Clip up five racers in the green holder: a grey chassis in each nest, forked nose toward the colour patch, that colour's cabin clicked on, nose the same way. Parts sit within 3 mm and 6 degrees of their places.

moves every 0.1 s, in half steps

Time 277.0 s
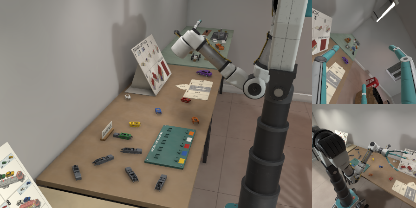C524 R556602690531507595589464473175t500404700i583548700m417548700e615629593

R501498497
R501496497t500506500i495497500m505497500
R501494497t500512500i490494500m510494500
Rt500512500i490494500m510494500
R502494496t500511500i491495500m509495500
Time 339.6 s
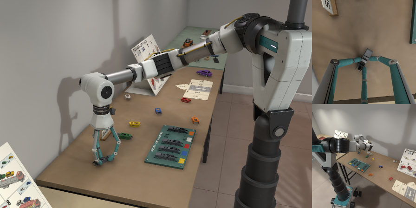C524 R457684522500600500563500422029t500483700i519512701m480512700e513608592

Rt500514496i493491497m508490497
hold
hold
R503490498
R506476501499498503500
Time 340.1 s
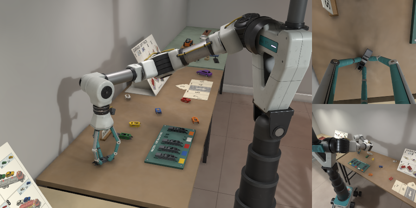C524 R457683522501600500563500422029t500483700i519512700m481512700e513608592

R514450507497492509500
R531428518495484518500
R552424530493470526500
R570434542493454533500
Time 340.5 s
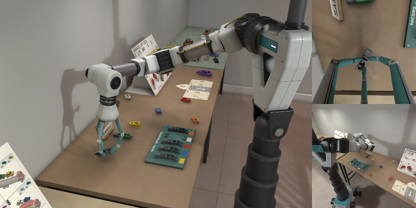C524 R460674525492600497569504428029t500483700i519512700m481512700e515606601

R585450551498440537500
R596464556506430537500
R602474559516422530500
R607482563524416525500
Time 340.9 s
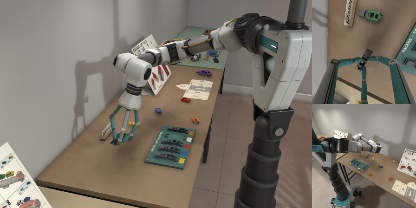C524 R473667534473596492588522458029t500483700i519512700m481512700e525602623

R610486566528410517500
R612492569534406511500
R613494571536404507500
R613498571538404503500
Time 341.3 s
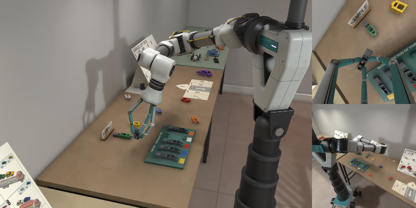C524 R491665546468594493593533514029t500483700i519512700m481512700e534594637

R611500572536404500500
R611504572534404494500
R610508573527402487500
R607514573519402478500
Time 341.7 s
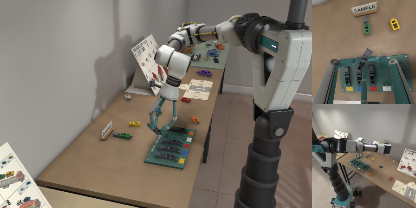C524 R510666559473596495571524567029t500483700i519512700m481512700e545585649

R597522572506408469500
R585532566494416466500
R565540553488438472500
R546544536485458481500
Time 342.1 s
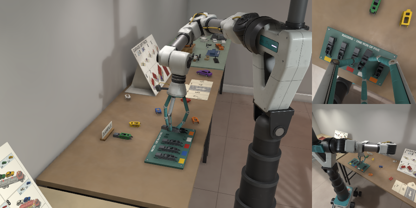C524 R526672570495599487534515593029t500483700i519512700m481512700e560574658

R528536520489478488500
R513526508494490494500
hold
hold
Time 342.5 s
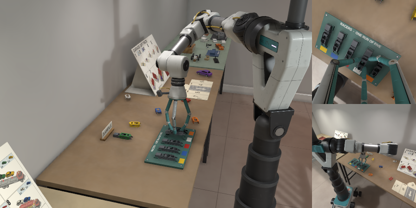C524 R529677572501598481526518595029t500483700i519512700m481512700e564573660

R503500498
hold
hold
R503502498499500498500
R503506498
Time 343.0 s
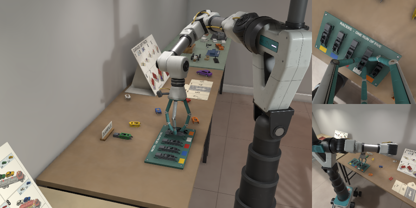C524 R529677572501598481526518595029t500483700i519512700m481512700e564573660

R503508498497502499500
R503508498
R500506500500504500500
R498502501500506500500
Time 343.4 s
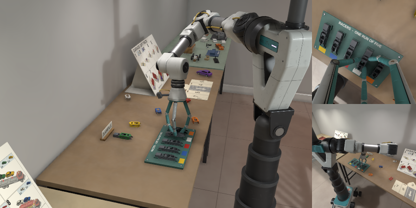C524 R529679572501598480527519594029t500483700i519512700m481512700e564573660

R497502499503504501500
R499502498504502502500
R502504496506500506500
R505506497504500509500
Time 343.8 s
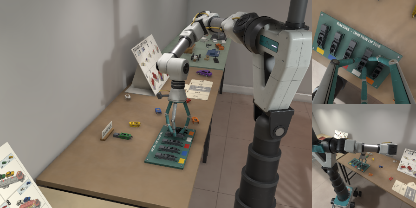C524 R529680572500598482528517594029t500483700i519512700m481512700e563574659

R505504497504498509500
R506504498503498508500
R503500498505496504500
R502500496510494501500
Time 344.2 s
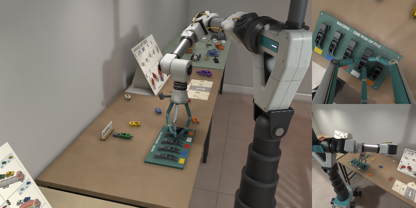C524 R529681572496599484526516595028t500483700i519512700m481512700e563574659

R502500492519496497500
R502500489525498495500e445538472
R502500489524500493500
R501500490519500497500
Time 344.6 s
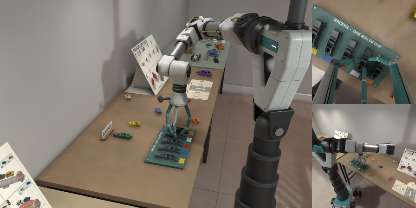C524 R529681572499600495525505597028t500483700i518512700m481512700e555580655

hold
R502498496506500498500
hold
hold
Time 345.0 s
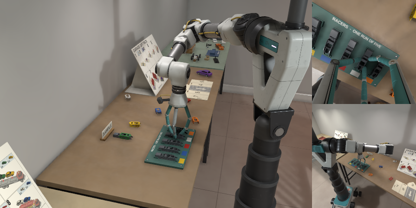C524 R529681572500600500525500597028t500483700i518512700m481512700e551582653

hold
Rt500485500i507504500m493504500
Rt500487499i513507500m487507500
Rt500487499i516509500m484509500
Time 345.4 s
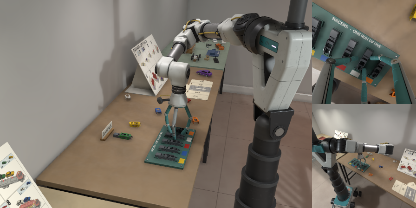C524 R529681571500600500525500597050t500471700i527517700m472517700e551583653

Rt500493500i507504500m493504500
R502498499t500499500i498498500m502499500
Rt500502500i495496500m506496500
Rt500504500
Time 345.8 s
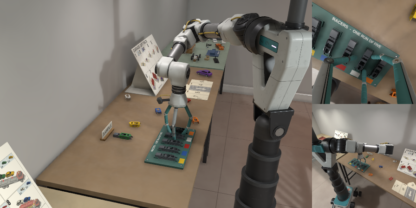C524 R529681572500600500525500597052t500469699i528517700m472517700e551583653

Ri498499499
hold
hold
R503484498
R505468504501502502500
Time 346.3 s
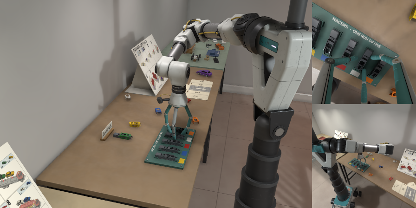C524 R529680572500600500525500597049t500471700i527516699m473516700e551582653

R511444531503502508500
R521428563504504514500
R528430599507506517500
R534444622510510518500
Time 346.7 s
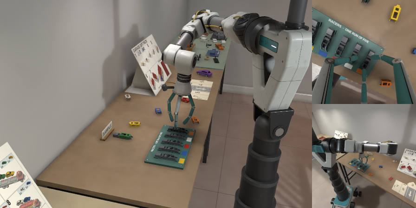C524 R532670583493600503527499596049t500471700i527516699m473516700e562572659

R535462635511512517500
R537474641513512515500
R538484646516512516500
R539490647519512514500
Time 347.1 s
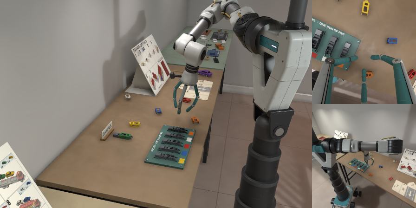C524 R537666608484598511535495594049t500471700i527516699m473516700e587552664

R539494647521512513500e613408482
R536496647520514508500e596420479
R534498648516514502500e583428476
R533500649512514497500
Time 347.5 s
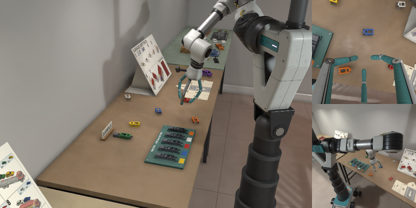C524 R542665634481596522542487590049t500471700i527516699m473516700e604537661

R533500649508514494500
R532502647506514494500
R532506645507512496500
R529510637508512497500e509478489
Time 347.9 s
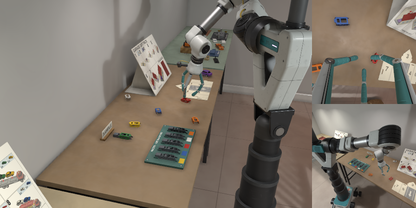C524 R548666659486595527548483586049t500471700i527516699m473516700e611527657

R525516616e505494497
R519518589506506501500e497504502
R512518554e492508506
R508514526
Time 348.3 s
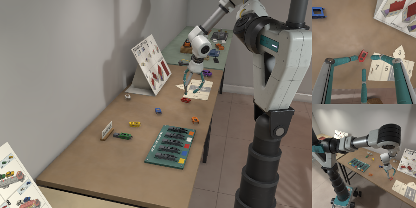C524 R551669673487595530551481584049t500471700i527516699m473516700e611526657

R503508508
hold
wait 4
R499496496
hold
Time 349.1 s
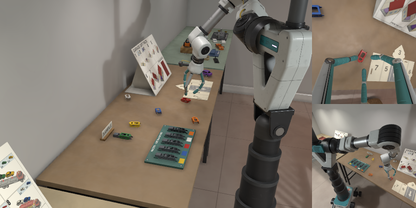C524 R551670675487594530551480584049t500471700i527516699m473516700e611527657

hold
R501498497
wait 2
R500502500496502498500
R499504503492502496500
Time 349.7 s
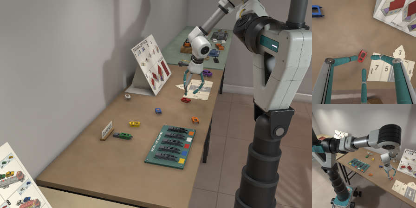C524 R551670675487595530551481584049t500471700i527516699m473516700e611527657

R497512509483502492500
R493518514473502489500
R491524523468504488500
R488526525465504487500
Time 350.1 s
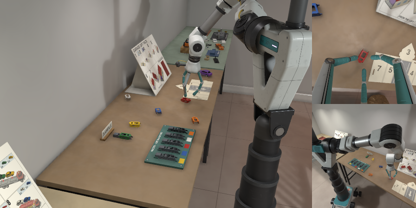C524 R551674677495599515552489585049t500471700i527516699m473516700e606528658

R488532522469502490500
R490536514473500492500
R494534506482500495500
R497530499
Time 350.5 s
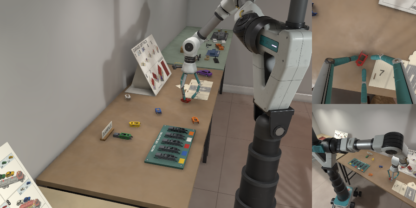C524 R550681679500600501552499585049t500471700i527516699m473516700e605537661

R498522497
R501516497
hold
hold
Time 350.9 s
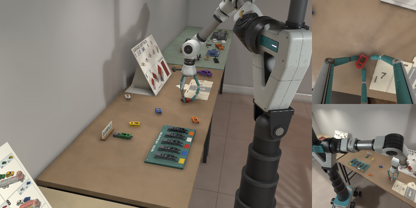C524 R549683679500600500553500585049t500471700i527516699m473516700e604540662

hold
hold
Rt500507500i488493500m512493499
R501498497
Rm509494500
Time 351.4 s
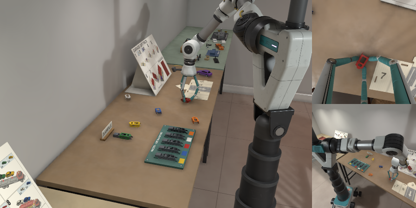C524 R550684679500600500553500585032t500475700i517512700m482512699e604540662

Rt500505500i494495500m507495500
Rt500508499i494493500m507493500
Rt500511498i493491499m507491499
Rt500514496i495490498m505490497
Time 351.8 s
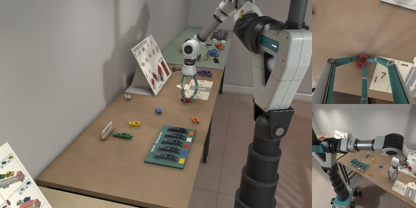C524 R550683679500600500553500585025t500474701i512509700m487510701e604540662

Rt500517495i498490497m502490496
Rt500520493i501489496m499490495
hold
hold
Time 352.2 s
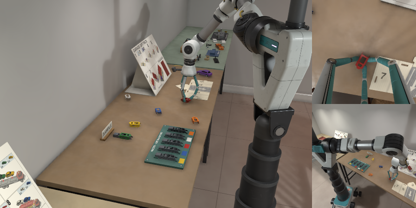C524 R550684679500600500553500585026t500476699i514510699m486510698e604540662

hold
hold
R501488497
R501476494
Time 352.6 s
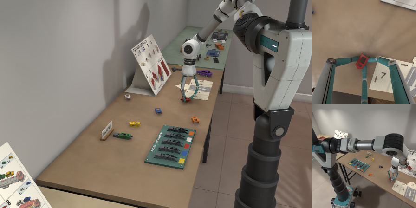C524 R550683679500600500553500585027t500476699i514510699m486510698e604540662

R500450478507500503500
R494430456512498507500
R491426426519496511500e512430475
R486434401523494513500e495430475
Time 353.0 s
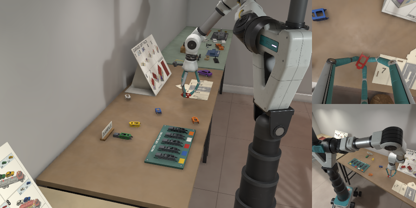C524 R548673672496600508552495586027t500476699i514510699m486511698e606531659

R485450380526492514500e482446481
R482464370524492515500e480474492
R479474365520492515500e486508504
R478480363517490515500e485536517
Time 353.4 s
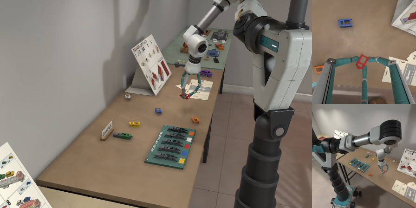C524 R545667651487597521548488587027t500476699i514510699m486511698e605524657

R474486358511490512500e473554525
R474488354504490509500e461566528
R471492349493488504500e447572526
R471494346486488500500e436576524
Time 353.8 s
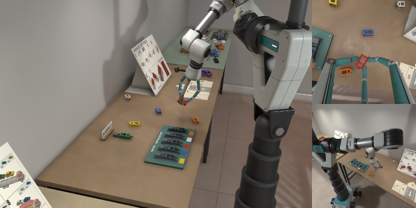C524 R540665626481596521543489590027t500476699i514510699m486511698e599534661

R471498346480488492500e425584521
R470500344477488487500
R470502344478486486500
R472504343477486487500
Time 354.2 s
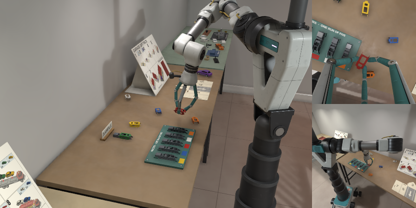C524 R535666600486599507535498594027t500476699i514510699m486511698e584551664

R472508343474486491500
R473512345472486495500
R474522351470488498500
R477530361468488500500
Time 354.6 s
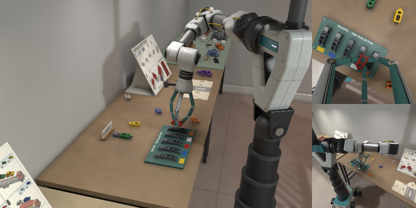C524 R531669573490599491528512595027t500476699i514510699m486511698e566569661

R481540390470492498500
R487542420476494497500
R495536453
R499524477493498500500
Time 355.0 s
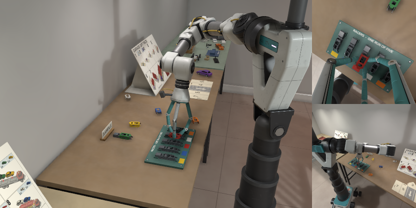C524 R528675560492597479525522594027t500476699i514510698m486511698e559580657

R502512492
R502504496
hold
hold
hold
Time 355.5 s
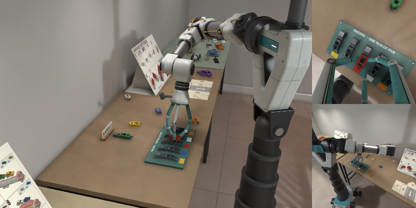C524 R528677559492597478525524594027t500476699i514510698m486511698e558581656

R503498498
hold
R504498499
R504498499
R504498499
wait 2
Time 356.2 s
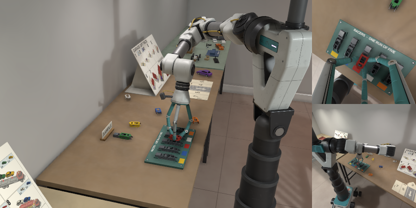C524 R529677559492597478525524594027t500476699i514510698m486511698e558580657

R503502498
R503504498498502501500
R502506496
R501506497
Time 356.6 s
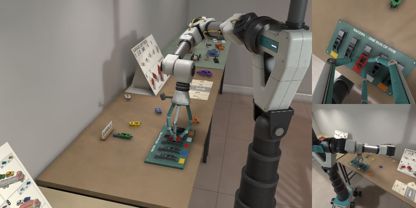C524 R529677559491597477526524594027t500476699i514510698m486511698e559580657

R501504494
R500502493502500499500
R501500490514500496500
R500500486526500492500
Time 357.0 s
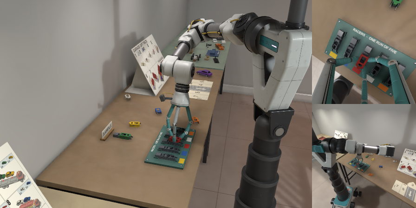C524 R528678559492597479526523594027t500476699i514510698m486511698e557582656

R499500484533500492500e429554451
R498500487532500493500e434550448
R500502493522500497500
R503506498
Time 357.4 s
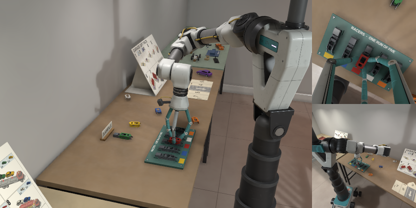C524 R528679558496600496526505596027t500476699i514510698m486511698e546592647

R502508499504500499500
R502508499
R502506499
R502504499
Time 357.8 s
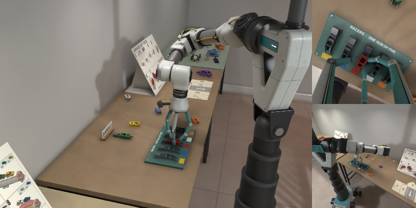C524 R528681558497600497526504596027t500476699i514510698m486511698e545593646

hold
hold
hold
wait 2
Rt500492500i513507500m487507500
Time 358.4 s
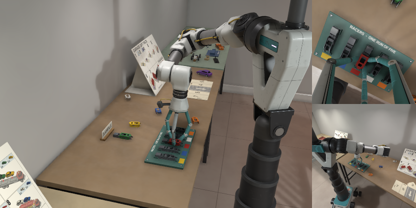C524 R528681558497600497526504596027t500476699i514510698m485511698e545593646

Rt500488499i514508499m486508499
Rt500485500i513508499m487508499
Rt500496500i504503500m496503500
Rt500505501i498498501m503497502
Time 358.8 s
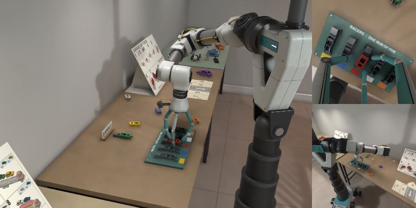C524 R528681558497600497526504596057t500463699i528518698m472518697e545593646

Rt500508501i495496502m505496503
Ri496496501m505496501
Rt500502500m503498501
hold
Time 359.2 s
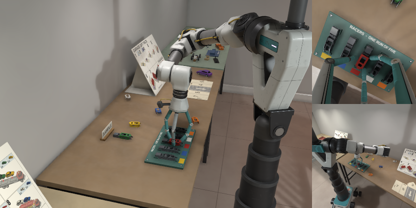C524 R528681558497600497526504596044t500470700i524514699m477514699e545593646

Rm500499500
Rm500499500
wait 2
R503486498
R503474498
R502466496502500499500
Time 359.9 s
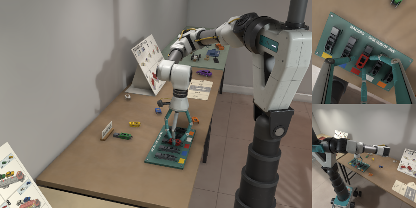C524 R528679558497600497526504596043t500471700i524514699m477513700e545593646

R501468494
R502478496
R502488496502498499500
hold
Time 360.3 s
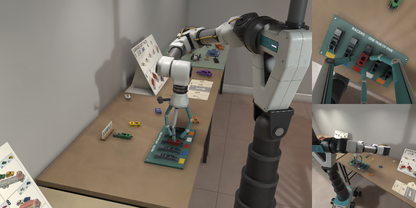C524 R528676558497600498526503596043t500471700i524514699m477513700e544592646

hold
hold
R499498496503500498500t500503500i498499500m503498500
R500498493504498495500t500509500i493496500m507496500
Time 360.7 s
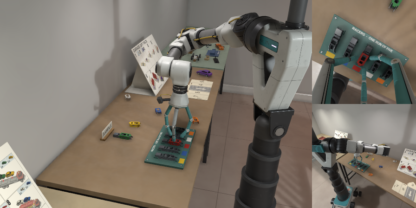C524 R528675558498600499526502597042t500471700i523514699m478513700e544592645

Rt500512500i490494500m510494500
R501500494t500511500i491495500m505497500
R502504499t500505500i496498500m504497500
R502506499t500504499i496497499m506497499
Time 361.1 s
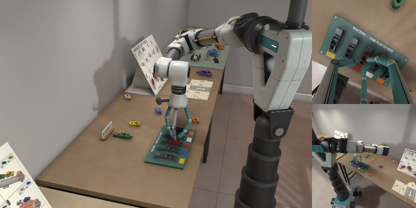C524 R528676557500600500525500597018t500485700i513508699m486508700e542593644

R502510499t500513495i484491494m518490493
R502512499t500503499i497498499m504498499
R503516498t500497502i504502502m494503502
R503516498i506504503
